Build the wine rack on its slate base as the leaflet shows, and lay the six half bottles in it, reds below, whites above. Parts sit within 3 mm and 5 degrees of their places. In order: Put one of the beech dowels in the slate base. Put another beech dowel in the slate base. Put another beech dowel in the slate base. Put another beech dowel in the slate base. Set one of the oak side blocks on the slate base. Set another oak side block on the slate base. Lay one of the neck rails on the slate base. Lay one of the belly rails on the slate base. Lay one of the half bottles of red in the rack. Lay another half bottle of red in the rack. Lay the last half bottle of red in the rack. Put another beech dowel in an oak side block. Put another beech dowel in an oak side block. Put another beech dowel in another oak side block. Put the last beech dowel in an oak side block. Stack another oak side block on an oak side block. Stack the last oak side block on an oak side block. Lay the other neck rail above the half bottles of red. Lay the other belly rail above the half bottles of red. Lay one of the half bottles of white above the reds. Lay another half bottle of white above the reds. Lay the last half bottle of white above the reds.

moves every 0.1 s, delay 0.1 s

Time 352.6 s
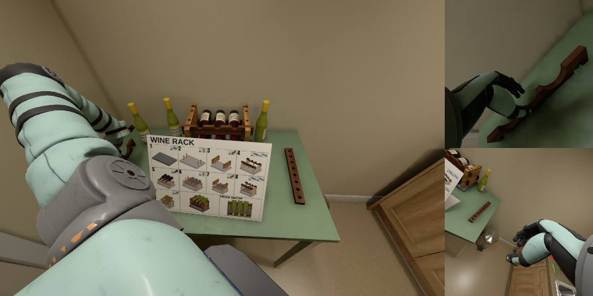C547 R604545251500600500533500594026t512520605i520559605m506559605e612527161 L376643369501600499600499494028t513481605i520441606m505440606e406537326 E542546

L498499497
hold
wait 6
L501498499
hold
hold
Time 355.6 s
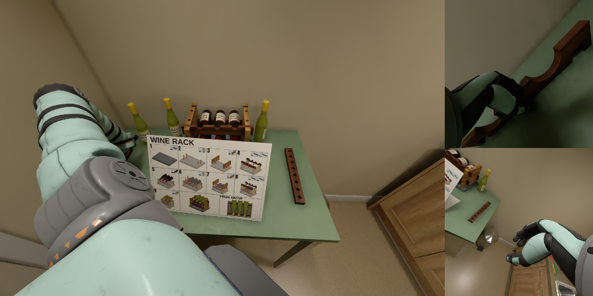C547 R604545251500600500533500594026t512520605i520559605m506559605e612527161 L375656370500600500600500495015t513474605i520447606m505446606e409549331 E542546

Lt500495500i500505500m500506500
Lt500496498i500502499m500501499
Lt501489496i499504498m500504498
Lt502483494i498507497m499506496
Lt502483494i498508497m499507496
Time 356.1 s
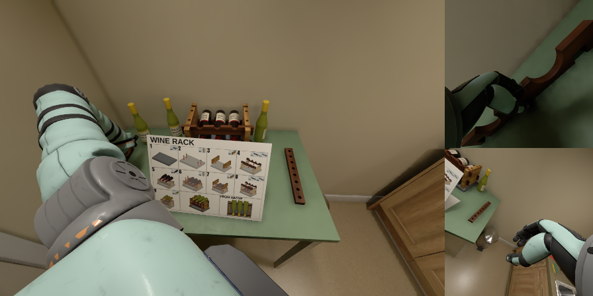C547 R604545251500600500533500594026t512520605i520559605m506559605e612527161 L375656370500600500600500495010t513472604i520449605m506449605e409549331 E542546

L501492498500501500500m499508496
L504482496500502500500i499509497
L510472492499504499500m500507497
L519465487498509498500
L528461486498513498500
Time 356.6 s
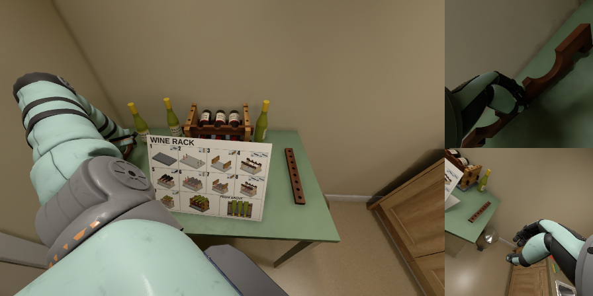C547 R604545251500600500533500594026t512520605i520559605m506559605e612527161 L378648367501600499599499490009t513471604i520450605m505449605e407543328 E542546

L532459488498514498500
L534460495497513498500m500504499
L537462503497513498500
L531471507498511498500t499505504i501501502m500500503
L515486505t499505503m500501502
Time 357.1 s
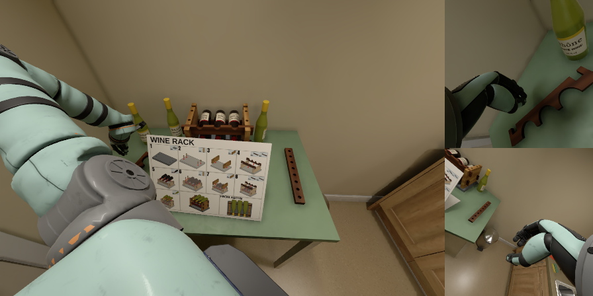C547 R604545251500600500533500594026t512520605i520559605m506559605e612527162 L396628365503600496594496465000t514461601i519454604m505455603e403524318 E542546

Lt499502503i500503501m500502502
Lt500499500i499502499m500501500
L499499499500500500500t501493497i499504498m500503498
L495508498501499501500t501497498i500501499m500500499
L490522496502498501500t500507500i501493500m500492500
